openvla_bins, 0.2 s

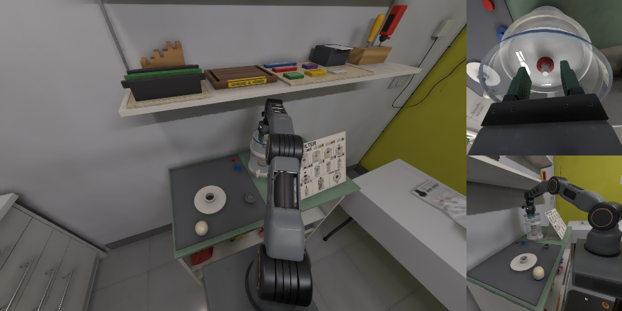R 181 -94 858, -4 71 70, 95 -20 25, 53. Base. Camera 745, 0 -73 -68

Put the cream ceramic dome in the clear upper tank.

132 125 114 147 118 141 194 128 128 128
